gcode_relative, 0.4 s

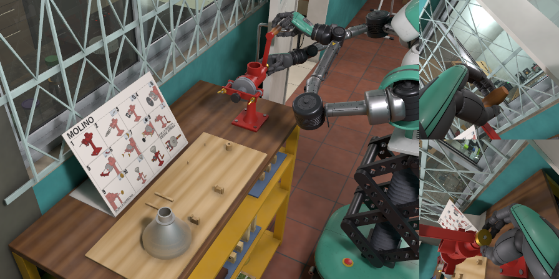R 583 40 184, 0 100 -1, 97 0 -23, 20, tips 12 28 124, 24 66 125, 6 60 124, -10 43 56, -22 42 51. L 561 8 339, 85 14 -51, -52 3 -85, 22, tips 15 -27 124, 23 -64 125, 6 -64 125, -10 -43 56, -22 -42 51. Base. Camera 17 1468 1024, 39 -68 -62, -87 -50 0

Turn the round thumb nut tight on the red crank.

T1 G91 G1 X0.5 Y-1.4 Z-0.1 A-0.2 B5.1 C-0.3 S3.2
T1 M100 (thumb) 1.2 0.8 -0.9
T1 M100 (middle) 0.1 0.4 1.0
T2 G91 G1 X0.0 Y0.0 Z0.0 A0.0 B0.0 C0.0 S6.8
T2 M100 (thumb) -1.5 0.8 -0.1
T2 M100 (middle) -0.7 -0.1 1.0
